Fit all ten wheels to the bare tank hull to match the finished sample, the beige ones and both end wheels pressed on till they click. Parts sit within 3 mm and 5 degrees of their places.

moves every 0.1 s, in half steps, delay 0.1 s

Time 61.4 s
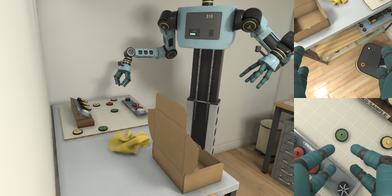C518 R446582593471586458416498554022t519480631i519519631m481519631r481481631e533539637 L615551478435576503509504599112t519566631i519434631m481434631r481566631e686530540

R380428554486552505500e427522468
R444460529492528505500
hold
hold
hold
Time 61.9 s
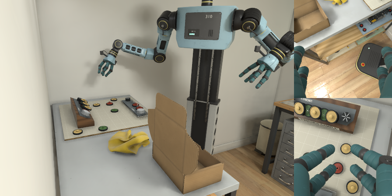C518 R426571602457582462434501576022t519480631i519519631m481519631r481481631e523542634 L615551478435576503509504599112t519566631i519434631m481434631r481566631e686530540

hold
R502512498502508500500
R504526498502516500500
R508548497502530500500
R512564497502540498500
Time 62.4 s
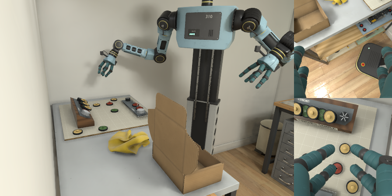C518 R426573602455582465439500579022t519480631i519519631m481519631r481481631e525543632 L615551478436576503509504599112t519566631i519434631m481434631r481566631e686530540

R514574495502548498500
R516578495502550498500
R516580495502550498500
R516582497502550498500
R516584497502550496500
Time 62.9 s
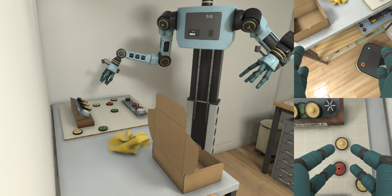C518 R428588602448583482467500594022t519480631i519519631m481519631r481481631e533549621 L615551478436576503509504599112t519566631i519434631m481434631r481566631e686530540

R516586497502552496500
R516586497502550496500
R514586497502548498500
R512578497502538498500
R510566497502526498500
